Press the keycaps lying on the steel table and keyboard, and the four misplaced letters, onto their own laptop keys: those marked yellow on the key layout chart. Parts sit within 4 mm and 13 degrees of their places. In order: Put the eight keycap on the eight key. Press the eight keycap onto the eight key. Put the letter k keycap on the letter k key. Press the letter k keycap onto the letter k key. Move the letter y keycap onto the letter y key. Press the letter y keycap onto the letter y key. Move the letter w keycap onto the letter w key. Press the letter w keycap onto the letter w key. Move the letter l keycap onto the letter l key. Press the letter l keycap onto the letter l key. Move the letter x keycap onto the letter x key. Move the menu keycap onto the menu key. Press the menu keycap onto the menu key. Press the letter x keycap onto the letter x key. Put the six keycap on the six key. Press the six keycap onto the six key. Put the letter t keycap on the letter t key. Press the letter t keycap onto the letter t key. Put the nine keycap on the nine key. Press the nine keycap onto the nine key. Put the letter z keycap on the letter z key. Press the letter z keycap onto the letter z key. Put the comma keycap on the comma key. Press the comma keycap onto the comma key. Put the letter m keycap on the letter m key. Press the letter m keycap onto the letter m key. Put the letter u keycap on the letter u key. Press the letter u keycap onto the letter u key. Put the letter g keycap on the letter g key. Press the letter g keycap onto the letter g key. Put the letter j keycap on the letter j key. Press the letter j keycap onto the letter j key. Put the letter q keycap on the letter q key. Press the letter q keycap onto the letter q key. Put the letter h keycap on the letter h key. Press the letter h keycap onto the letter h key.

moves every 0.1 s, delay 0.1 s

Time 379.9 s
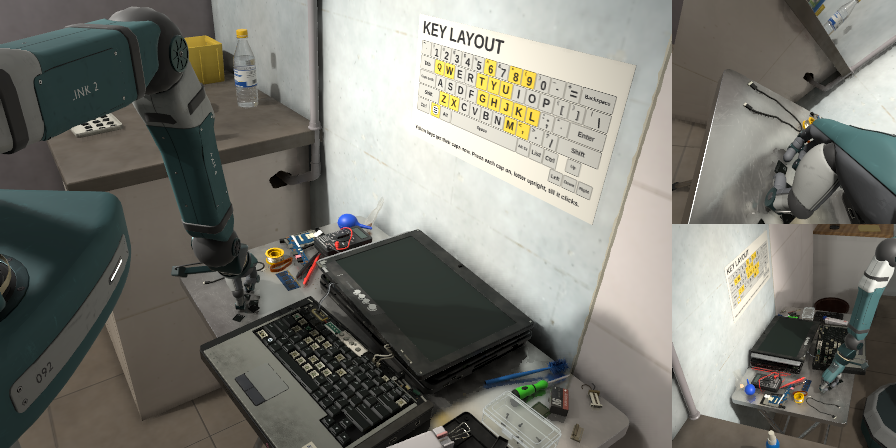C531 R454675471509600500513499599009t517529606i518564607m506543575e443539416

Rt500502500i500496500
Ri500496500
Rt500502500i500496501
Ri500498501
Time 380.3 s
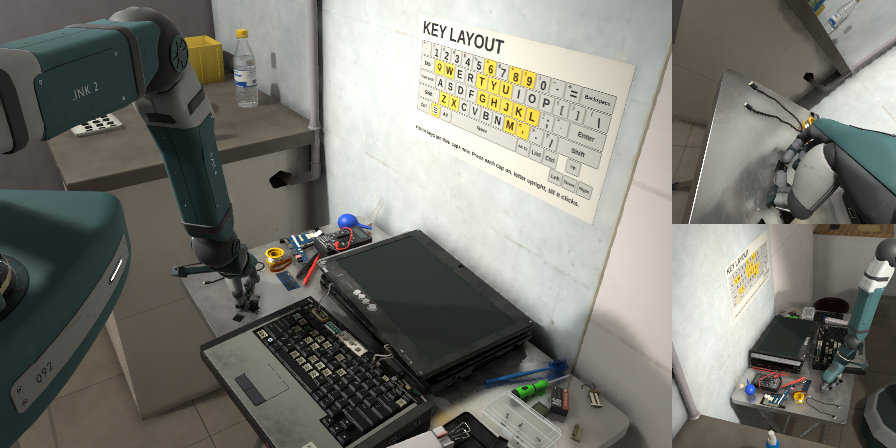C531 R454675471509600500513499599005t517532606i518560607m507543575e443539416

R500502499500501501500t500501499i500499499m500500499
R501502499501506504500i500499499m500500497
R501502498502511508500
R501502499503513509500m500500497
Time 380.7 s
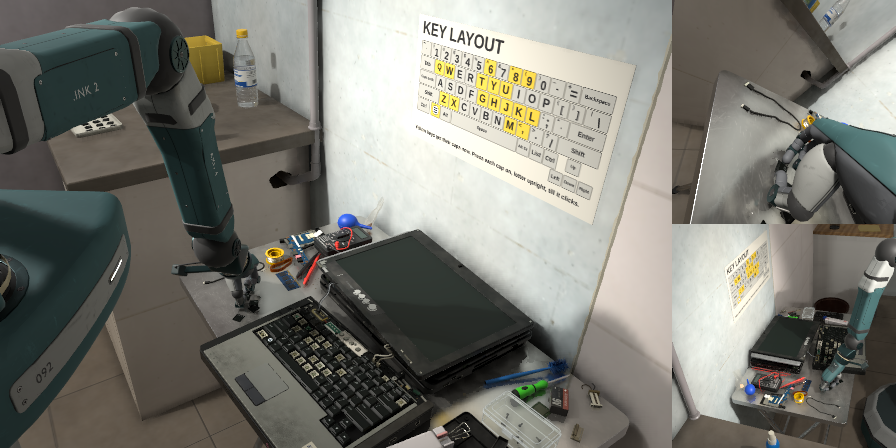C531 R454675471505600501519498598005t517532606i518560607m507543573e443539416

R501502499503514510500m500500497
R501502498503514510500
R501502498503513509500m500500497
R501502498504513509500
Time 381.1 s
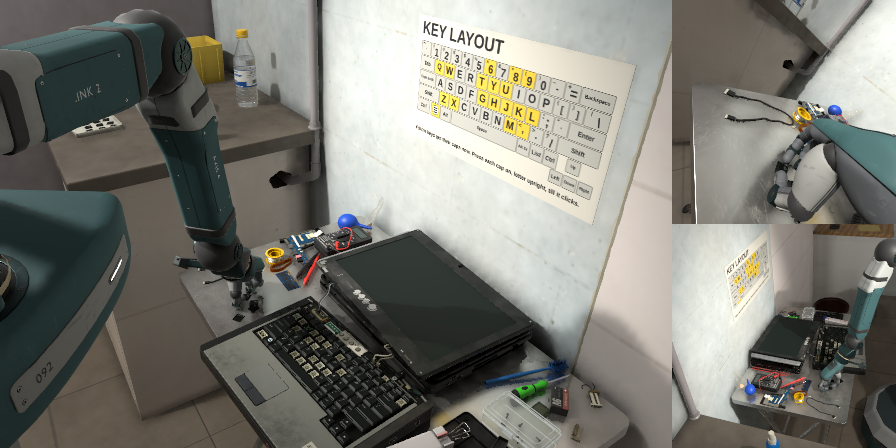C531 R454675471492599506538498592005t517532606i518560607m507543570e444539416

R501503498505514509500
R501503498506514509500m500501498
R501503497506512509500
R500503498503508506500
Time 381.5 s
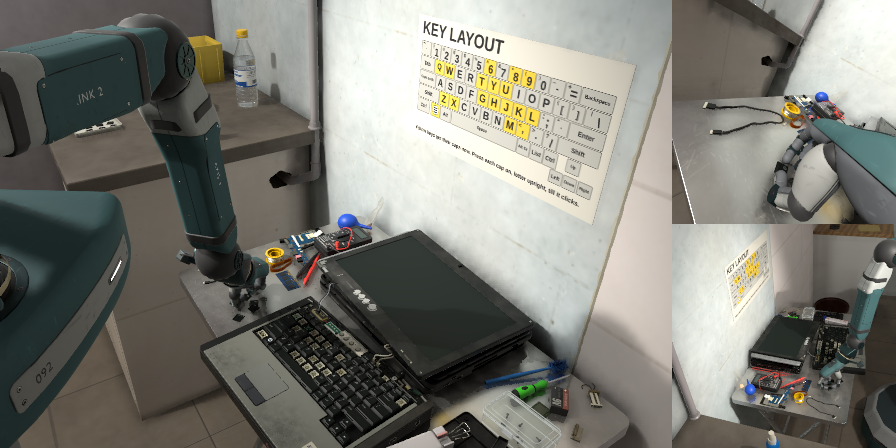C531 R454675472480597517556497583005t517532606i518561607m507544567e445541415

R500503498501503502500
hold
hold
hold
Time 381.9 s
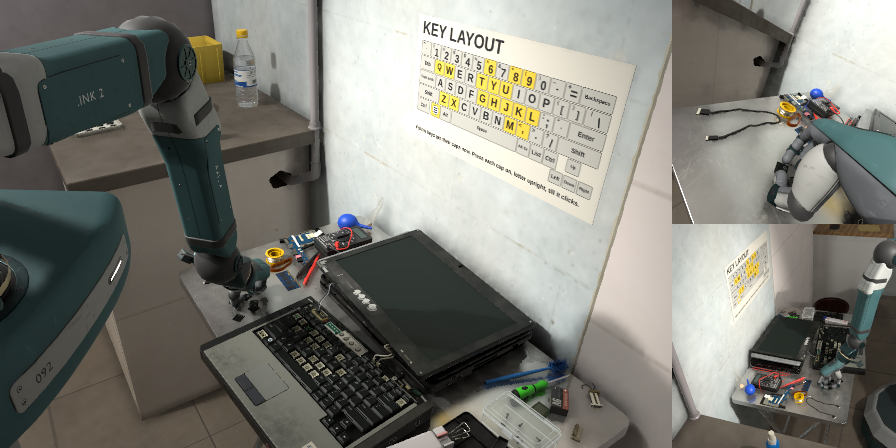C531 R454675471478596519559497581006t517532606i518561607m507544567e445541415

R500502499i500499500
Rt500499500i500501500
Rt500496500i500503500
Rt499494500i499505500
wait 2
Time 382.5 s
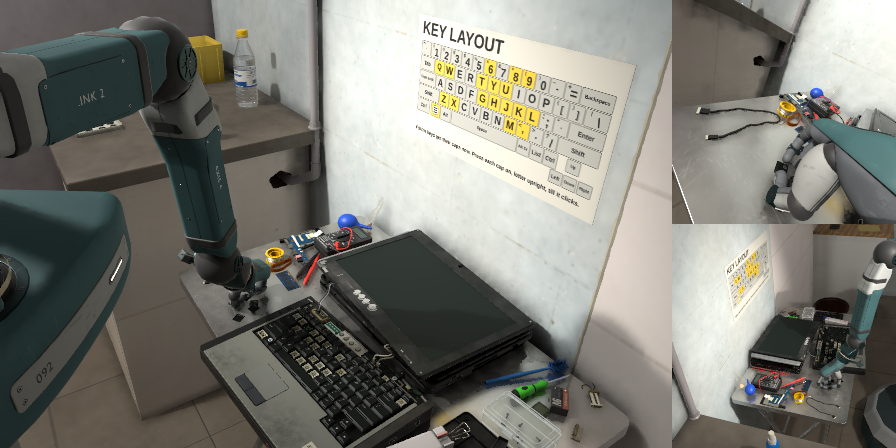C531 R454675471478596519559497581009t518530604i518563607m507544567e445541415

Rt499496502
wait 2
Rt499497502
Rt499497502
hold
Rt499496502
hold
R499502499500499500500t500501502i500496501m500499508
